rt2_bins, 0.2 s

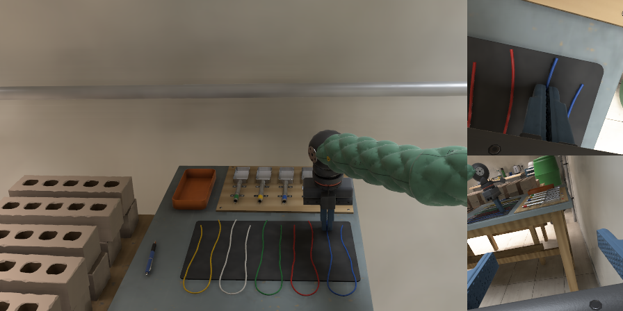R 474 -50 931, 56 83 -7, 83 -56 -3, 110. L 619 634 839, 12 -10 -99, -63 -78 0, 2. Camera -309 1452 1544, 79 -48 -39, -54 -84 -5

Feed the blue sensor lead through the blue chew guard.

0 128 128 128 128 128 128 0 137 131 138 129 128 130 247
